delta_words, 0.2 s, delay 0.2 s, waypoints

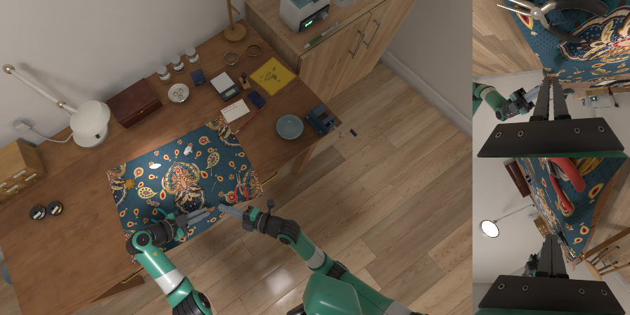R -137 897 107, -91 24 34, 1 83 -56, 0. L -198 890 92, 62 67 41, -54 -2 84, 6. Base. Camera 1697, -9 95 31, 100 10 0

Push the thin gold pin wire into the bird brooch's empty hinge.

R up 1 away 1 tipnear 14 ccw 4 tipright 6 L left 1 up 1 away 2 tipaway 8 cw 2 tipleft 3 close 3 B500500500
